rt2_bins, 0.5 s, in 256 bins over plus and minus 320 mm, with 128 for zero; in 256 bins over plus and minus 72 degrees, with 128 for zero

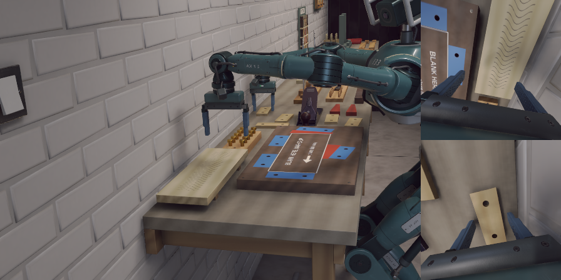R 606 -386 21, 0 0 -100, 100 5 0, 70. L 546 407 126, 0 -1 -100, 100 0 0, 110. Base. Camera 103 1863 523, 31 -91 -27, -95 -30 -6

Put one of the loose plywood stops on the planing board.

0 128 128 126 128 128 128 167 128 128 128 128 128 128 0 128 128 128
